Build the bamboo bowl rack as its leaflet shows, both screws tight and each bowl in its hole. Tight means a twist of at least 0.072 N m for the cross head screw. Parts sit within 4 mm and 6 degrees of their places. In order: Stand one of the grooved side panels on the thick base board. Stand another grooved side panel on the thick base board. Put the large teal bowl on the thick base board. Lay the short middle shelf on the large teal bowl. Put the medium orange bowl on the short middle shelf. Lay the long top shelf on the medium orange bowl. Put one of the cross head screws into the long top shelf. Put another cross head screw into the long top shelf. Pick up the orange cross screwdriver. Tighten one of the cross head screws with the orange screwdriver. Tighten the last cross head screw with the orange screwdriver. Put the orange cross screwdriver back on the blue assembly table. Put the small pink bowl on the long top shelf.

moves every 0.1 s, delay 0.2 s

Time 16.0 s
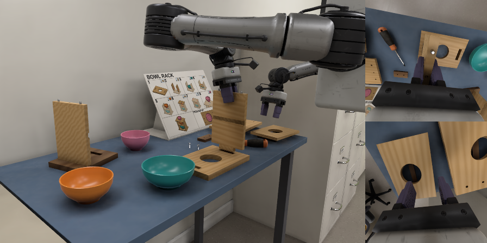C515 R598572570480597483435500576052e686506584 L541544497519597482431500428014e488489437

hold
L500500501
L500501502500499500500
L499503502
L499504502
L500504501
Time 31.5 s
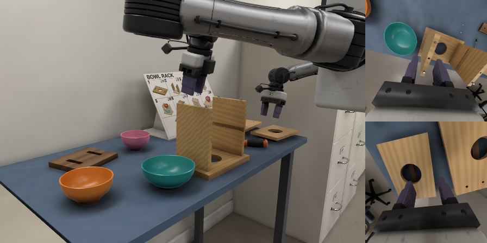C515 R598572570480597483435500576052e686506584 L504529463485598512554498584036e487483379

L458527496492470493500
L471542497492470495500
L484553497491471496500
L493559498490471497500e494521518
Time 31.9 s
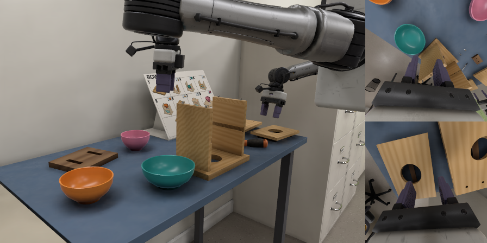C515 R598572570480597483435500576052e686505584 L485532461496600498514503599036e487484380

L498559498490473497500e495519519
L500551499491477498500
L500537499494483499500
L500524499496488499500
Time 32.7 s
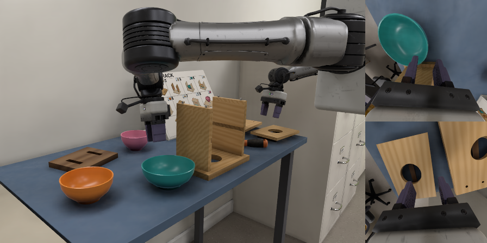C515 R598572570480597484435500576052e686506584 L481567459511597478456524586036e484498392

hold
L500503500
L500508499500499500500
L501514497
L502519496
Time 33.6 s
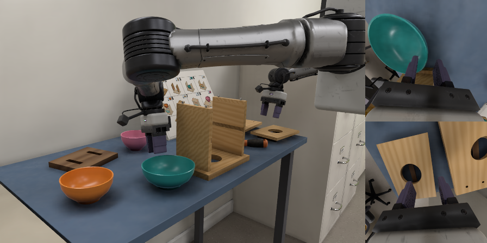C515 R598572570480597483435500576052e686506584 L481576457511597478455524586036e484502391

L501512497
L501507498
hold
L500501500
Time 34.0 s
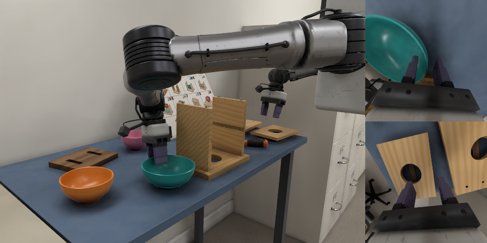C515 R598572570480597483435500576052e686506584 L482583456511597479455524586036e484505391

L500500500500500500464
L500500500
hold
hold
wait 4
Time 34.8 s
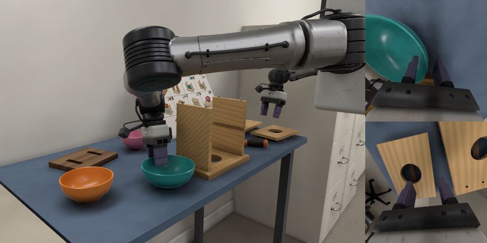C515 R598572570480597483435500576052e686506584 L482583456511597479455524586036e484506391

hold
hold
hold
hold
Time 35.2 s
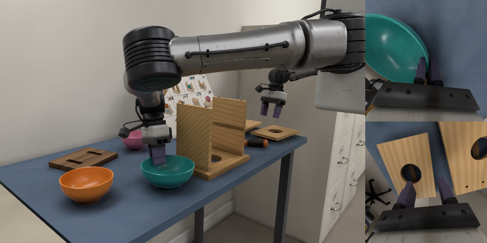C515 R598572570480597483435500576052e686506584 L482583456511597479455524586008e484506391

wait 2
L500495500
L499489500
L495481503e499488500
L489474506
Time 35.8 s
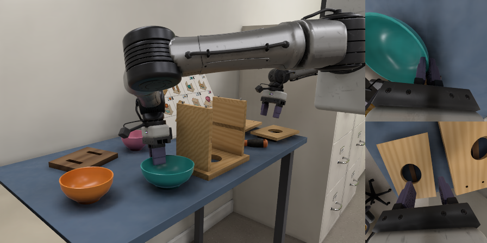C515 R598572570480597483435500576052e686506584 L482583456511597479455524586007e484506391

L478468511
L469467515
L463467521500499500500
L460469526
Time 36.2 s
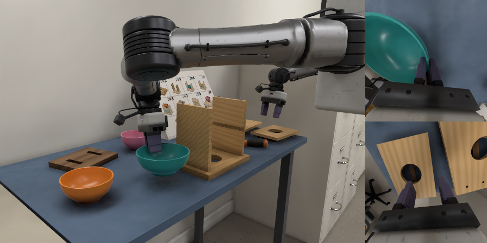C515 R598572570480597483435500576052e686507584 L477573458511597479455524586007e484501392

L460471532e498488540
L464473537500499501500e499489548
L471476544e503493552
L479482548500499500500e507498557
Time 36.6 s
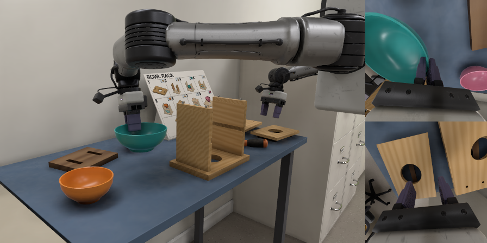C515 R598572570480597483435500576052e686506584 L461560469512597479455524586007e483496404

L490490551499499500500e512501559
L501497553499499501500e515505560
L514506551500499501500e516507552
L524513547
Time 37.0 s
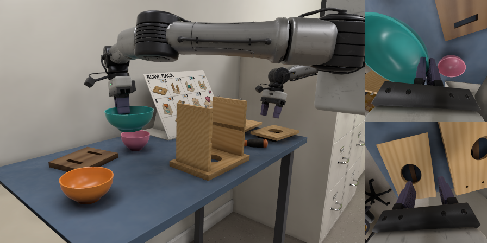C515 R598572570480597484435500576052e686507584 L452552489512597479453524585007e485495428

L533519541500499500500
L540523535
L544527527499499500500
L546527521e507511510
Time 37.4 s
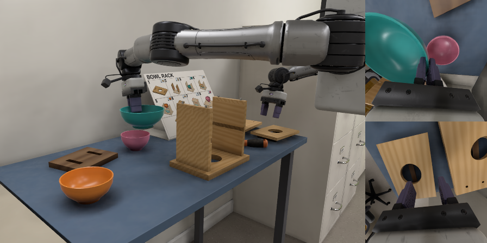C515 R598572570480597484435500576052e686507584 L459555507512597480452523585007e492499446

L544526516500499500500e505508506
L539523512
L528518507
L518510504
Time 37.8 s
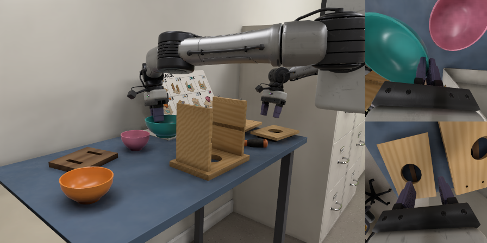C515 R598572570480597483435500576052e686506584 L480568519511597480451523584007e495504451

L509504502
L503501501
hold
hold
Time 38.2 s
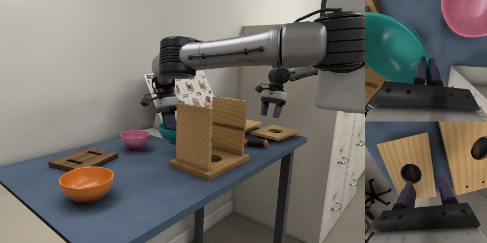C515 R598572570480597483435500576052e686506584 L489573521511597480450523584007e496507452

L504500496
L509500492
L516500484
L523501478500500500500
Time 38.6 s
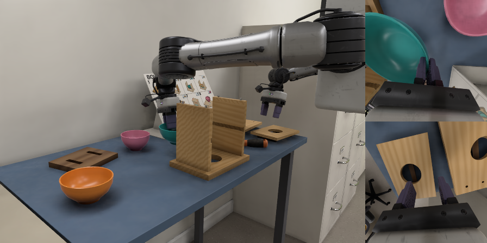C515 R598572570480597483435500576052e686506584 L490573520512597480450523584007e496507452

L528502473500500501500e487494474
L530502472e489494475
L531502471e491497477
L530503472e493497481
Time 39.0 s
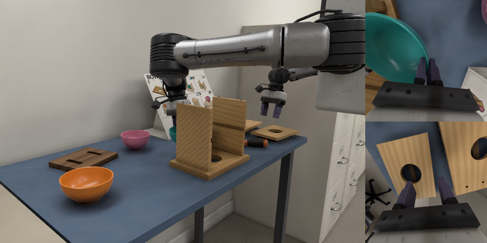C515 R598573570480597483435500576052e686507584 L500575510510598481450521584007e491505443

L527508475
L522510479
L515511485
L508511492
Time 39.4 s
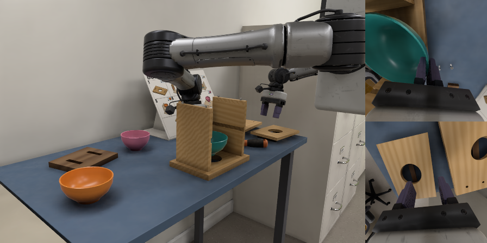C515 R598572570480597483435500576052e686507584 L512577499510598481450522584007e488505434

L503508497
L502508498
L502508498
hold
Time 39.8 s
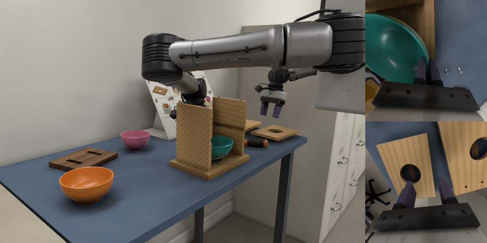C515 R598572570480597484435500576052e686506584 L515579496510597480450523584007e487506432

hold
L502505497
L502501497
L503498498
L502495500
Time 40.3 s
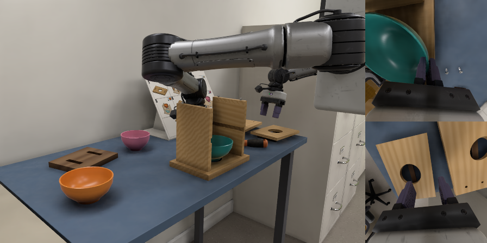C515 R598572570480597484435500576052e686507584 L515579497510597480450523584007e487507432

L501497502
L500504502
L501508500
L501507500
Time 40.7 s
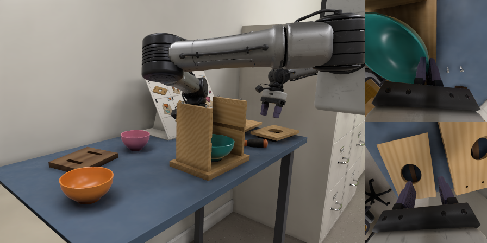C515 R598572570480597484435500576052e686507584 L516579496510598481450522584007e487506432

hold
L500501500500499500500
hold
hold
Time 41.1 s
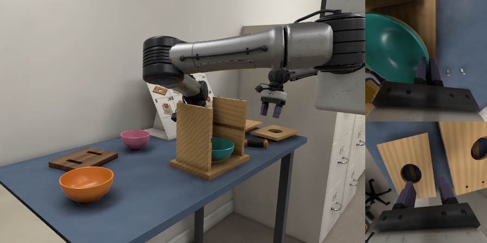C515 R598572570480597483435500576052e686507584 L516581496510598480450522584007e487508432

L500500501500500500519
hold
hold
hold
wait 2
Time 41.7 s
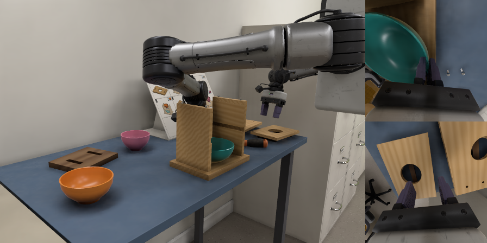C515 R598572570480597483435500576052e686507584 L516581496510598481450522584012e487508432

L500500499
hold
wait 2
R499504499 L500494501
R498509498 L498487503
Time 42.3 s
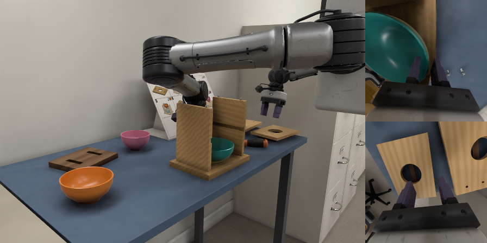C515 R598572570480597483435500576052e686507584 L516581496510598481450522584026e487508432

R497516497 L496478506e499486501
R496521497 L493474509e500481505
R495524496 L486476515e501486506
R495524496 L480483520e503494510
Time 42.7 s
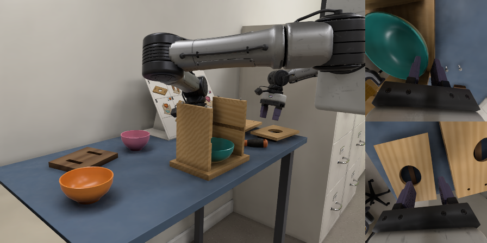C515 R598575570480597483435500576052e684508584 L516578497510598481450522584026e487505432

R496521496 L476489523e505496515
R497517497 L473492523502502501510e504497512
R498511498 L465495516507507505500e500496500
R499506498500500500460 L458497505511512509500e495495486
